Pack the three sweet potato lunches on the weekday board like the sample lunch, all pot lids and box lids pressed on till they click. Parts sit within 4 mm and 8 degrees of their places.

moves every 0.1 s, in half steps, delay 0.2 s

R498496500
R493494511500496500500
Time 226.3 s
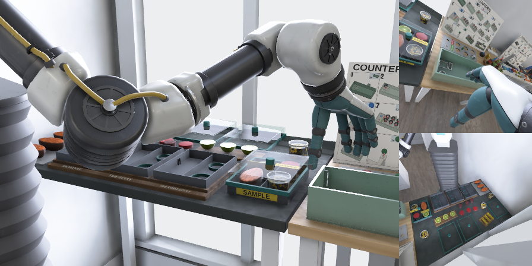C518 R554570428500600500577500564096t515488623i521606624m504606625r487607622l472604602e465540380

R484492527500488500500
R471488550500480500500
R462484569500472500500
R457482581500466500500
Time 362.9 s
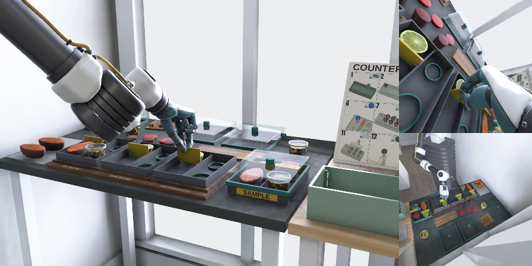C518 R486598526532594489548494588000t515541624i524553626m507553625r490543556l478542551e456546430

R498502498502500500500
R498506498504500498500
R498510498
R498510500
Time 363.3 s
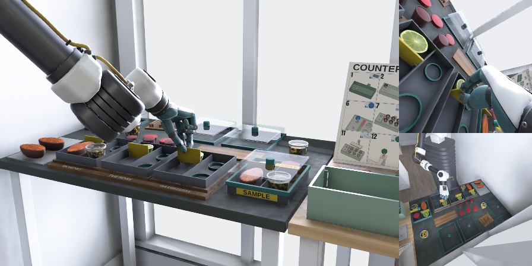C518 R486599526532594490548493588000t515541624i524553626m507553625r490543556l478542551e456546430

R498506500
R498502500
hold
hold
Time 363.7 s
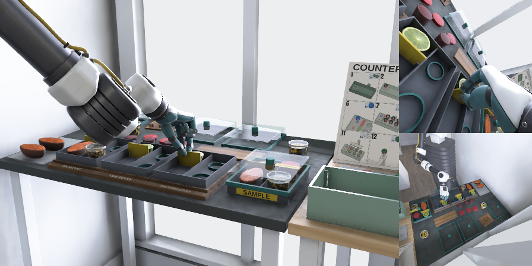C518 R486601526533594490548492588000t515541624i524553625m507553625r490543556l478542551e454548429

hold
hold
hold
R498498500
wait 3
Rt503524489i497486494m498488494
Rt500499500i500499500m500499500
Rt500498500i500502500m500502500
Rt500497500i499504500m501504500
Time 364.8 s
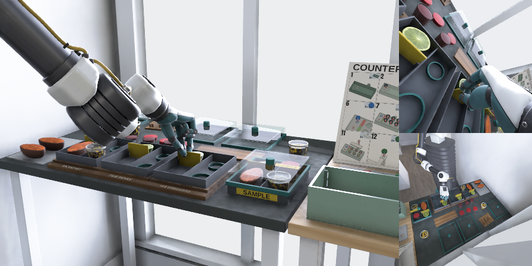C518 R486601526533594491548492588000t515540624i525553626m506554625r490543556l478542551e454548429

R498498500t500493499i500509499m500509499r500499502l500499501
Rt500493500i499508500r500496503l500500503
Rt500496500i499504500m499503500r500499505l500499504
Rr500499504
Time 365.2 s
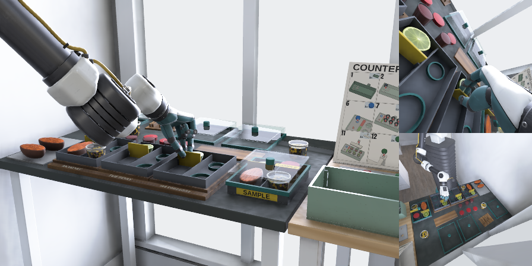C518 R486601527533594490548492588011t515534624i524559625m507560625r490542557l478541552e454548429

R498494500t500501500l501498505
R498492500r500500502l501498503
R498490500r500500502l501499503
R498488498r500500502
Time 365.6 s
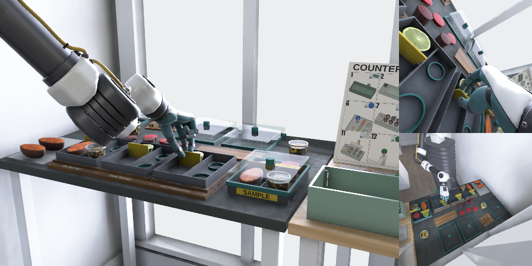C518 R486601527533594490548492588015t515532624i523561625m506562625r490540562l478539557e454548429

R498484498r500500502
R498482500r500500502
R498480500r500500502
R498478498
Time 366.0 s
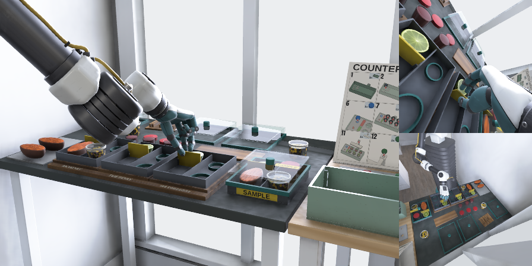C518 R486599527533594491548492588014t515532624i523561625m506562625r490540564l479539559e455547429

R498480498
hold
hold
R498496500
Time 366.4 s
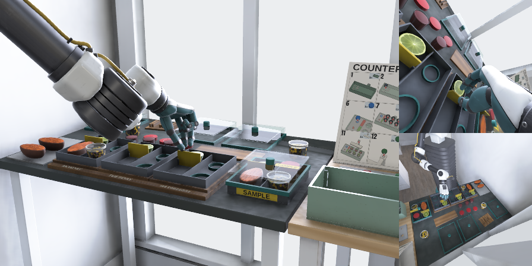C518 R486596527533594491548492588014t515532624i523561625m506562625r490540566l479539559e457545429

hold
R496494500t500493500i500506500m500506500
R488486505500500502500t500482500i500518500m500518500
R473478512502500506500t500481500i500519500m500519500
R449478523505500510500m500513500
R428484531505500512500t500494500
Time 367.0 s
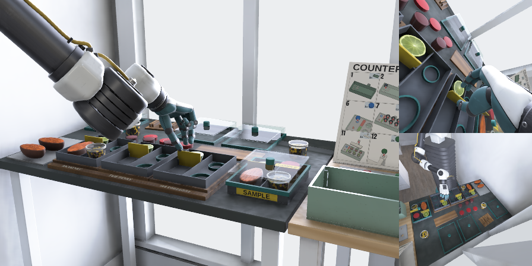C518 R485595527532594491548492588038t515521624i523574626m506574625r490540566l479539559e457545429

R410488540505500514500
R399492547505498514500
R393496549507498516500
R391498549507498516500
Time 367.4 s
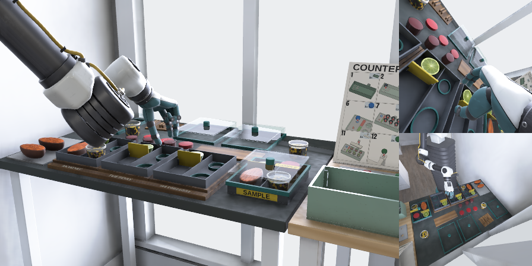C518 R471592534524597494548493587056t515511624i523582625m506582625r490540566l479539559e451550433

R391496549507500518500
R391496549507500518500
R391496549507500518500
R391498549505498516500
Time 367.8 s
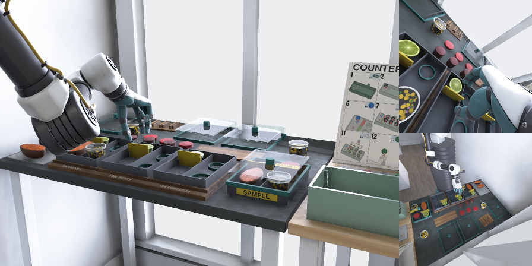C518 R450592543514599498548495587056t515511624i523582625m506582625r490540566l479539559e434557442

R393496549507498516500
R393496549507498516500
R391496547507500518500
R391496547507500518500
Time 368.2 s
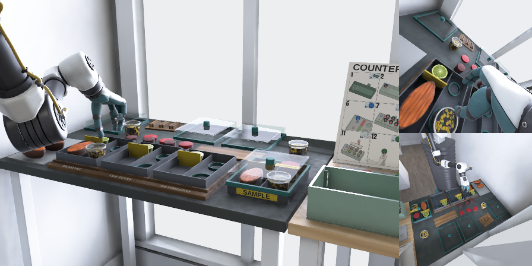C518 R432592552505600502548496588056t515511624i523582625m506582625r490540566l479539559e417559451

R393496547507500518500
R391496547507498518500
R393496547507498516500
R395498547507500516500
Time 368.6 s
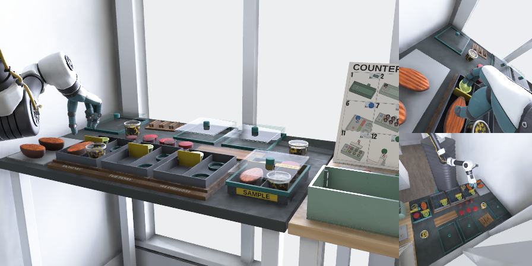C518 R408592563492599506548498588056t515511624i523582625m506582625r490540566l479539559e402556458

R403500543507500516500
R416504536507500514500
R440510526505500510500
R459514517505500508500
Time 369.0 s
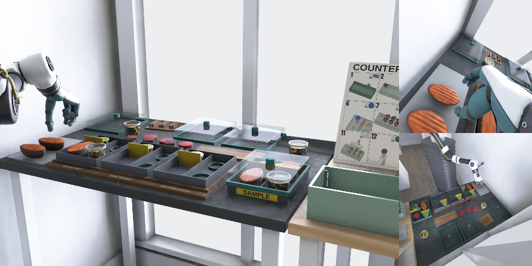C518 R388593572482598510548500588056t515511624i523582625m506582625r490540566l479539559e391551465

R478510507
hold
hold
hold
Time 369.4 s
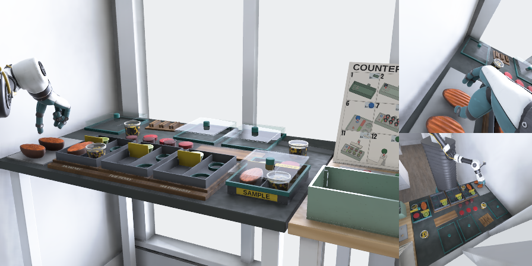C518 R381595576477597512548500588056t515511624i523582625m506582625r490540566l479539559e386548468

hold
hold
hold
R500496496
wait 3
R500516498
R500534500
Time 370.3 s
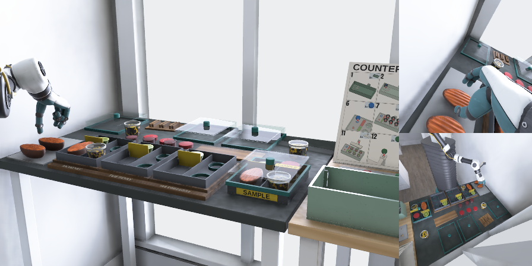C518 R381595576477597513548500588056t515511624i523582625m506582625r490540566l479539559e386548467

R500548500
R500546500
R500540498500498500500
R500530498
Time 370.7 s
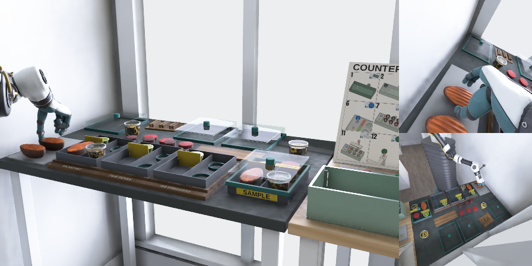C518 R381602576477597512548500588056t515511624i523582625m506582625r490540566l479539559e386548468

R500514498
hold
hold
hold
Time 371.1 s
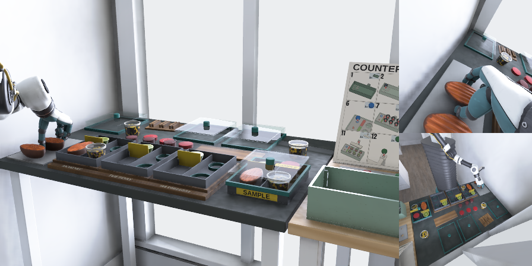C518 R381608576477597512547500588056t515511624i523582625m506582625r490540566l479539559e387547469

R498500498t500507500i500495500m500495500
R498502498
R498502498i500495500m500495500
R498496498500502500500i500499500m500499500
R500486498500506500500t500505500i500498500m500499500r500500498l500501498
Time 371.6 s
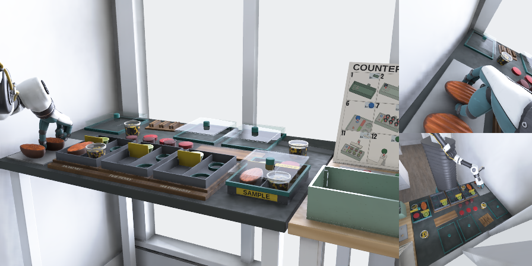C518 R381609576477597512547500588046t515516624i523578625m506578625r490540566l479539559e387547469

R500474498500512500500m500499500r500500497
R498458498500518500500i500497500m500498500r500500497l501500497
R498444496500524500500t501505499m500497499r500500497l500500498
R505432490500530500500i500496499r500501498l500500498
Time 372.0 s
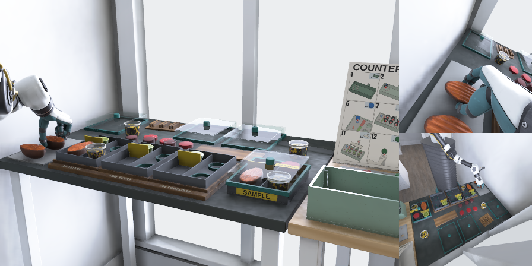C518 R381606576478597513551500586043t515519625i523577626m506577625r490540563l479540557e386547469

R517430481500536500500
R538442469500540500500t500502500i500498500m500498500
R553460458500542498500m500499500l501500501
R565478452500542498500r500500501
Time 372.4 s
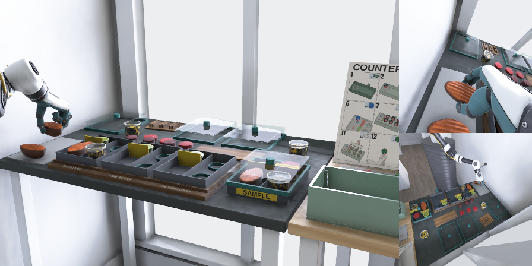C518 R383595574481596518568500573041t515520624i524575625m506576625r490541561l478540555e384548467

R569488447500542498500t500502500
R569494447500542500500r500500501l500500501
R569496447500542500500r500500501l500500501
R567496449500540500500r500499501l500500501
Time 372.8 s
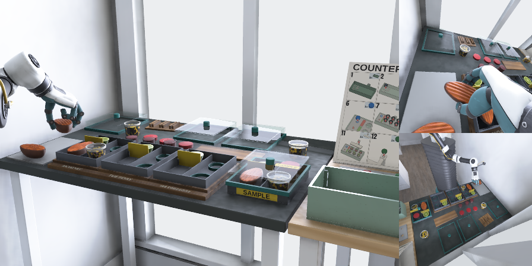C518 R394591567486597522584500555042t515519625i524575626m506576625r490541562l479540556e386552462

R569496449498540498500i500499500r500499501
R569496449498542500500r500500501l500500501
R567498449498542500500t500502500
R567496449500542500500
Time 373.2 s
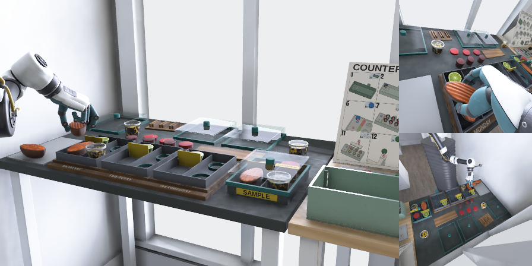C518 R408591557492596525595500530042t515518625i524575626m506575625r490540563l479540557e391556458

R567496449500540498500
R567494449500540498500r500500501
R567496449500540500500
R567496449500542500500
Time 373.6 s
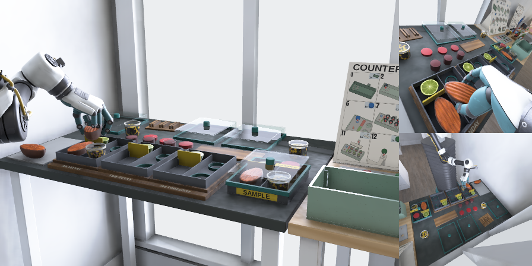C518 R421591548499596526600500503043t515518625i524576626m506575625r490541564l479540558e398558455

R567498449498542500500
R565502452498540500500
R561502456500538500500
R550508463500532498500
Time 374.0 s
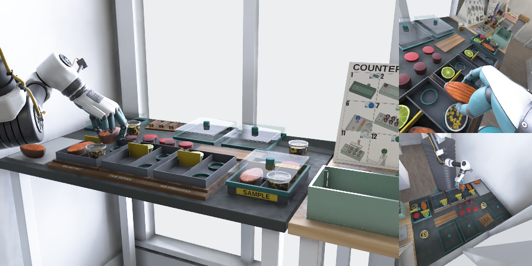C518 R436591537507597525596500472043t515518625i524576626m506575625r490541565l479540558e406559453

R534512472500526498500
R517510483498514500500
hold
hold
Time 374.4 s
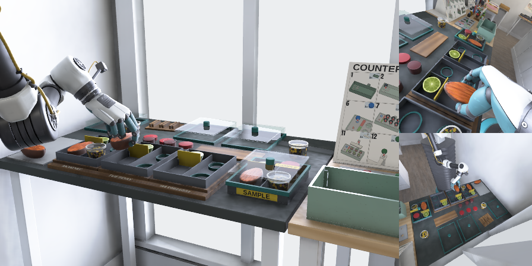C518 R445594531512596523589500454043t515518625i524576626m506575625r490541565l479540558e412559452

hold
hold
R498512500500504500500
R498528502500506500500
R498538502500506500500
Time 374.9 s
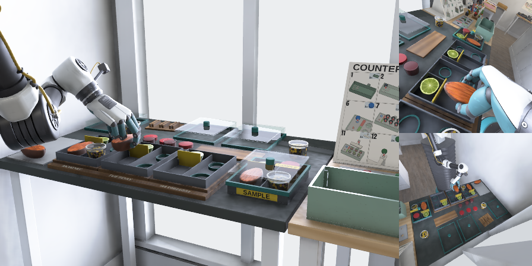C518 R446594531512597523588500453043t515518625i524576626m506575625r490541565l479540558e413558452

R500536500500504500500
R500528500
R500520498
R498508498502500500500
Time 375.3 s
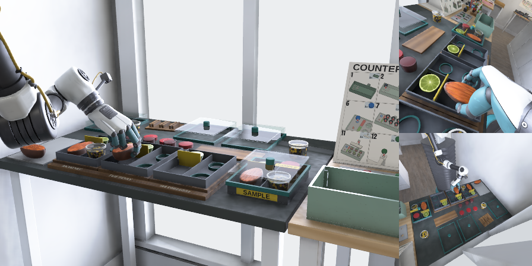C518 R446602531513597522586500450043t515518625i524576626m506575625r490541565l479540558e412558454

hold
hold
hold
hold
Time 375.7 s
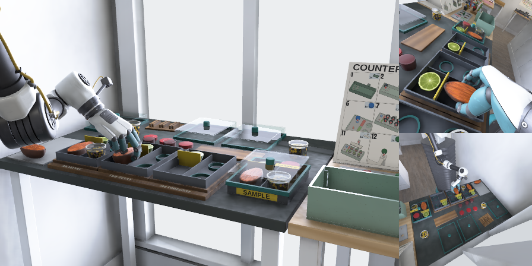C518 R446604531513597522586500449042t515519625i524576626m506575625r490541565l479540558e412558453

R500496498
R500494498t500499500i500500499m500501501l500500501
R500492498t500496500i500503500m500504501r500500501
R500490498t500495500i500504500m500505500
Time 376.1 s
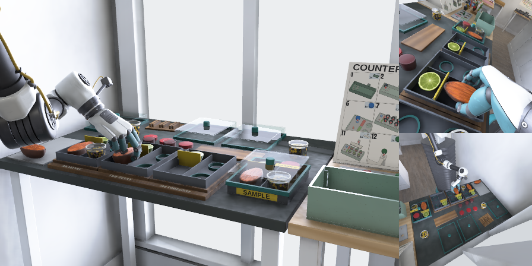C518 R446604531513597522586500449041t515519625i524576626m506575625r490541565l479540558e412558453

R498488498t500494500i500504500m500505500l500499501
R496488498t500494500i500502500m500506500
R492490501t500494499
R492494503m500501500
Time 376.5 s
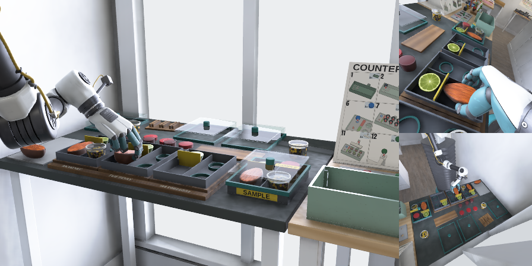C518 R446602531513597522586500449049t515516625i524580625m506580625r490541566l478539559e412558453

Rt500495500m500499500l501500500
R496496500t500494500
R496496500
Rt500493500
hold
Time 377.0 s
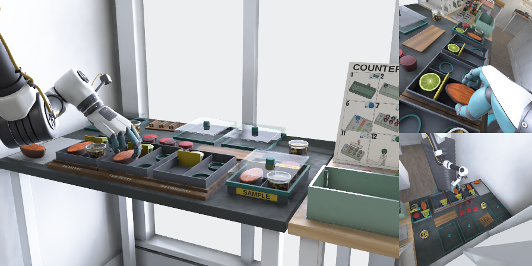C518 R446602531513597522586500449051t515515624i524581626m506581625r490541566l479539560e411558454

R498498498500498500500t500499501i500499500m500499500
R500502494500494500500t500503501i500498500m500498500r500500499l500501498
R501502492500492500500r500500497
Rt499503500i500498500m500498500l500500498
Rt500503500i500498500m500498500r500500498l500500498
R500496498i500497500m500498500
